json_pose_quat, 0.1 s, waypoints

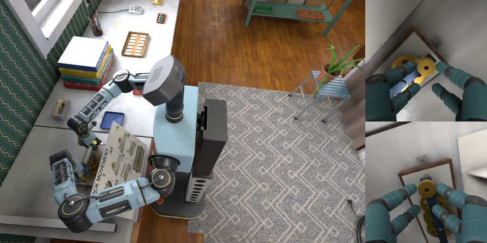R 530 -18 94, 0 1 -100, -97 25 0, 27, tips 18 -21 131, 19 22 131, -19 17 129, -19 -17 130. L 536 156 95, 0 1 -100, 68 74 0, 28, tips 19 22 131, 19 -23 131, -19 -18 130, -19 17 130. Base. Camera 59 430 1166, -1 -53 -85, -99 -9 7
{"right": {"position": [0.530, -0.018, 0.094], "rotation": [0.001, -0.614, 0.790, 0.004], "gripper": 0.027, "thumb": [0.018, -0.021, 0.131], "index": [0.019, 0.022, 0.131], "middle": [-0.019, 0.017, 0.129], "ring": [-0.019, -0.017, 0.130]}, "left": {"position": [0.536, 0.156, 0.095], "rotation": [0.003, -0.364, -0.932, -0.002], "gripper": 0.028, "thumb": [0.019, 0.022, 0.131], "index": [0.019, -0.023, 0.131], "middle": [-0.019, -0.018, 0.130], "ring": [-0.019, 0.017, 0.130]}, "base": [0.000, 0.000, 0.000]}

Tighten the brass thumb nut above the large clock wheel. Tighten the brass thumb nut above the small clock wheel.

{"right": {"position": [0.518, -0.020, 0.094], "rotation": [-0.002, -0.838, 0.546, 0.003], "gripper": 0.026, "index": [0.019, 0.021, 0.131], "middle": [-0.019, 0.020, 0.130], "ring": [-0.019, -0.021, 0.131]}, "left": {"position": [0.541, 0.168, 0.095], "rotation": [0.002, -0.040, -0.999, -0.006], "index": [0.019, -0.022, 0.131], "middle": [-0.019, -0.022, 0.131], "ring": [-0.019, 0.022, 0.131]}, "base": [0.001, 0.000, 0.000]}
